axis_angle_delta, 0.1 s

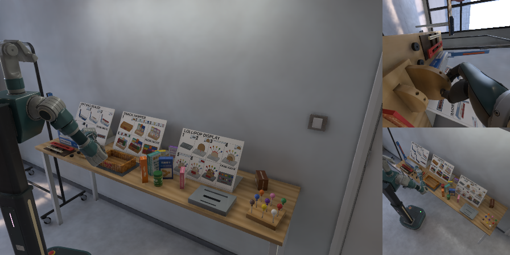R 569 19 110, 73 7 -68, 7 98 17, 11, tips 15 34 124, 23 60 126, 7 60 125, -10 40 60, -21 40 55. Base. Camera -973 -1057 884, 91 18 -36, 20 -98 1

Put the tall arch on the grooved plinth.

position: -0.2 -0.6 3.4; rotation: 0.33 -0.17 -0.93 2.4; gripper: 0.0; thumb: 0.1 1.4 -0.5; index: -0.1 -0.8 -0.3; middle: -0.1 -0.7 -0.3; ring: 0.0 0.1 -0.3; little: 0.0 0.1 -0.2
base: 0.0 0.0 0.0
